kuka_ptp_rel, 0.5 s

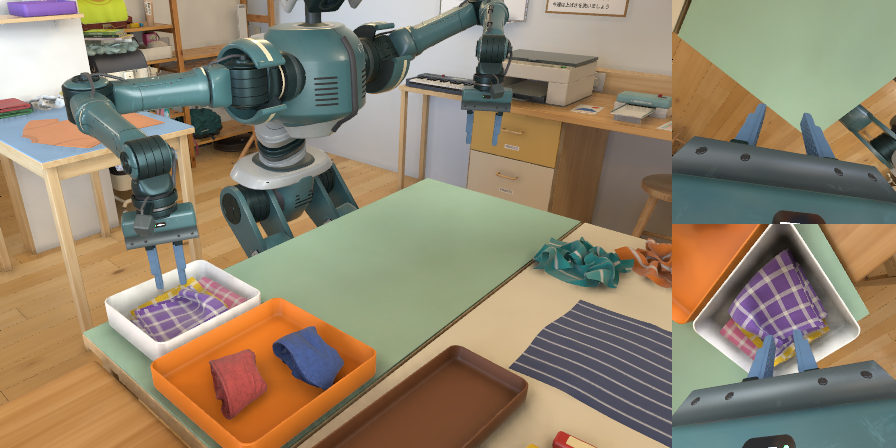R joints 89 111 -95 104 -90 80 22, 264 -579 85, 6 1 -100, -48 -88 -4, 26. L joints 129 51 -126 121 109 -75 0, 377 215 169, -1 0 -100, -87 -49 1, 49. Torso joints 291. Base. Camera 1028 -982 565, -62 66 -42, 73 69 -1

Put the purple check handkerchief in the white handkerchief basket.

R: PTP_REL {A1 0.93, A2 3.66, A3 -0.99, A4 -0.52, A5 0.57, A6 -2.62, A7 16.64}
L: PTP_REL {A1 -0.18, A2 -0.01, A3 -0.12, A4 0.07, A5 -0.23, A6 0.21, A7 0.08}
SET_torso({t1 1.7})
